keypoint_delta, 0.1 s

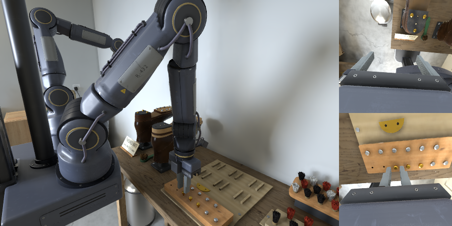R 48 416 533, 0 100 0, 63 1 -78, 21. L -269 133 977, 0 100 0, 63 0 -78, 110. Base. Camera 473, 0 27 96, 100 0 0

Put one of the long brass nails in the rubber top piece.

R499514500502499500502499500 L500500500 B500500500
